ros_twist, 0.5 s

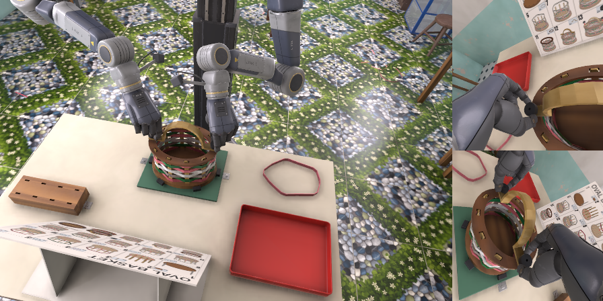R 414 -88 151, 0 -1 -100, 69 72 0, 8, tips 16 31 124, 15 65 125, 6 43 66, -10 40 59, -21 40 54. L 417 96 152, 0 -1 -100, -90 -43 0, 9, tips 15 -31 124, 16 -65 125, 6 -44 66, -10 -40 59, -21 -40 53. Base. Camera 977 170 813, -63 -5 -77, -16 98 7

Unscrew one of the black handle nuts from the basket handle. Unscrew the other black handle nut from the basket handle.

right_twist: {linear: {x: 0.001, y: 0.000, z: 0.001}, angular: {x: 0.01, y: 0.00, z: 0.28}}
right_gripper: {position: 0.000}
right_thumb: {thumb_x: 0.000, thumb_y: 0.000, thumb_z: 0.000}
right_index: {index_x: 0.000, index_y: 0.000, index_z: 0.000}
right_middle: {middle_x: 0.000, middle_y: 0.003, middle_z: -0.003}
right_ring: {ring_x: 0.000, ring_y: 0.001, ring_z: -0.002}
right_little: {little_x: -0.001, little_y: 0.002, little_z: -0.005}
left_twist: {linear: {x: 0.000, y: -0.001, z: 0.000}, angular: {x: -0.01, y: 0.00, z: 0.29}}
left_gripper: {position: 0.000}
left_thumb: {thumb_x: 0.000, thumb_y: 0.000, thumb_z: 0.000}
left_index: {index_x: 0.000, index_y: 0.000, index_z: 0.000}
left_middle: {middle_x: 0.000, middle_y: -0.002, middle_z: -0.005}
left_ring: {ring_x: 0.000, ring_y: -0.002, ring_z: -0.002}
left_little: {little_x: -0.001, little_y: -0.002, little_z: -0.002}
cmd_vel: {linear: {x: 0.000, y: 0.000}, angular: {z: 0.000}}
